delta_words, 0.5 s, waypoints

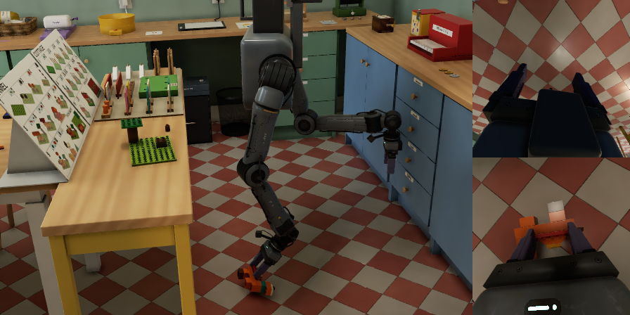R 25 1306 1853, -64 76 -9, -15 0 99, 63. L 618 1002 2146, 0 100 0, -13 0 -99, 94. Base. Camera 1389, -2 40 92, 100 4 0

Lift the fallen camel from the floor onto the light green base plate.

R left 1 up 31 near 1 tipaway 0 close 13 L left 1 up 1 B500500500
